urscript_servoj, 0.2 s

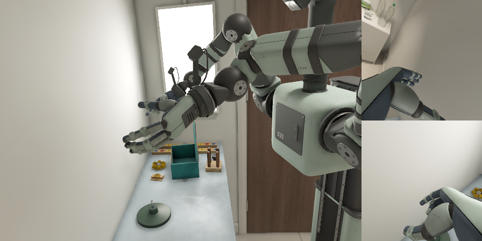R joints 155 -11 -51 128 -58 15 78, 510 -302 420, 69 64 -34, 47 -75 -45, 34, tips 13 8 104, 13 72 105, 5 37 63, -9 34 55. L joints 156 31 54 116 67 21 102, 572 185 555, 90 -42 -11, -35 -85 39, 81, tips 13 10 103, 18 -89 104, 3 -89 105, -11 -90 102. Torso joints 744. Base. Camera 569 666 720, -16 -93 -34, -98 20 -8
servoj([2.7015, -0.1851, -0.8939, 2.2389, -1.0120, 0.2538, 1.3607]) # right
rq_move(148) # right
set_thumb([0.013, 0.008, 0.104]) # right
set_index([0.013, 0.072, 0.105]) # right
set_middle([0.005, 0.037, 0.063]) # right
set_ring([-0.009, 0.034, 0.055]) # right
servoj([2.7217, 0.5430, 0.9465, 2.0184, 1.1715, 0.3730, 1.7872]) # left
rq_move(0) # left
set_thumb([0.013, 0.010, 0.103]) # left
set_index([0.018, -0.089, 0.104]) # left
set_middle([0.003, -0.089, 0.105]) # left
set_ring([-0.011, -0.090, 0.102]) # left
set_torso([0.744])
set_base([0.000, 0.000, 0.0000])

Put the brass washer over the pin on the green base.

servoj([2.5924, -0.2357, -0.9084, 2.2373, -0.9037, 0.2838, 1.4391]) # right
rq_move(166) # right
set_thumb([0.013, 0.012, 0.104]) # right
set_index([0.013, 0.067, 0.105]) # right
set_middle([0.005, 0.037, 0.062]) # right
set_base([0.000, 0.000, 0.0002])
